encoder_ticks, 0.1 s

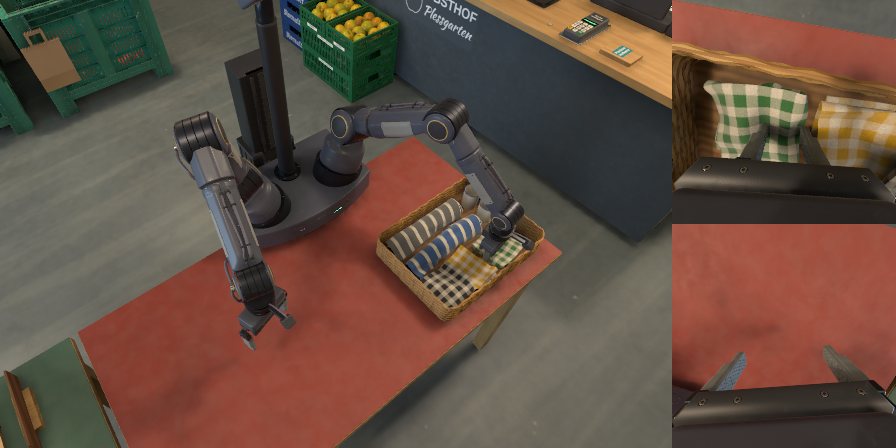R joints -9 22 -28 98 -11 57 -31, 442 -346 193, 0 0 -100, 34 -94 0, 110. L joints 5 58 -22 69 -11 49 -1, 572 376 23, -1 13 -99, 13 -98 -13, 45. Torso joints 534. Base. Camera 907 -464 1216, -48 34 -80, 59 81 -1
1950,2294,1729,3164,1921,2695,1691,110,2103,2702,1803,2836,1918,2602,2040,45,534,0,0,2048

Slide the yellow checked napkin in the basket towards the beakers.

1950,2294,1729,3163,1921,2695,1691,110,2100,2707,1801,2832,1916,2607,2043,40,534,0,0,2048
